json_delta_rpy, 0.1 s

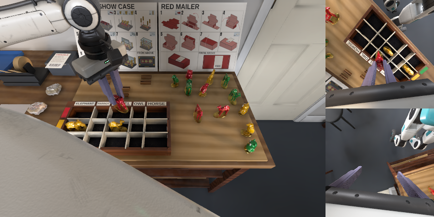R 332 -378 245, 0 0 -100, 0 100 0, 128. L 361 323 143, 1 0 -100, -98 19 -1, 23. Base. Head 27 53. Camera 136 34 520, 54 28 -80, 46 -89 0

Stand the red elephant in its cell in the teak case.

{"left": {"position": {"x": -11.2, "y": 24.1, "z": -0.2}, "rotation": {"roll": -0.2, "pitch": 0.1, "yaw": 7.3}, "grip": 0.00}}
